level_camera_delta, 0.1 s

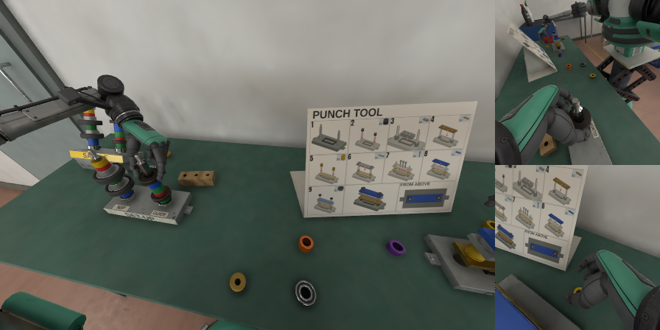R 615 380 216, -51 86 -1, -3 -1 100, 29, tips 15 16 125, 15 77 125, 6 44 74, -10 40 66, -22 39 60. L -260 291 294, -9 87 -49, -98 0 19, 32, tips 16 -13 124, 15 -75 125, 6 -45 63, -10 -43 55, -22 -42 51. Base. Head 13 33. Camera 445, -3 67 74, 100 4 0

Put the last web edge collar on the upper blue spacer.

R517522496500504499499t500500500m500500500r500500500l500500500 L501500499500500500485t501481497i502516497m500500500r500500500l500500500 B500500500
